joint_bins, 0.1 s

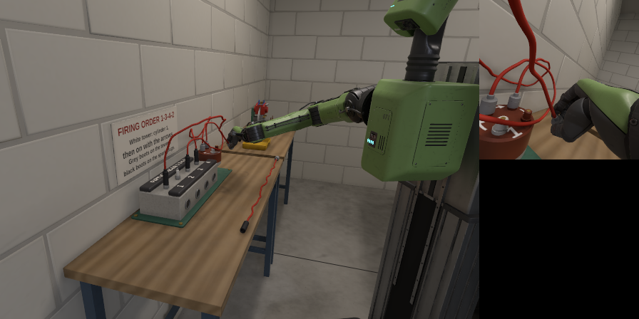R joints -17 76 101 -80 120, 429 -659 148, 35 -49 -80, -1 -85 52, 12, tips 14 32 124, 24 55 125, 6 63 126, -10 43 56. Torso joints 646. Base. Camera 578 659 516, -14 -94 -32, -99 14 3

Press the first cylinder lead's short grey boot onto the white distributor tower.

132 126 130 126 137 1 128 128 128 128 128 128 128 128 128 128 128 128 128 128 128 128
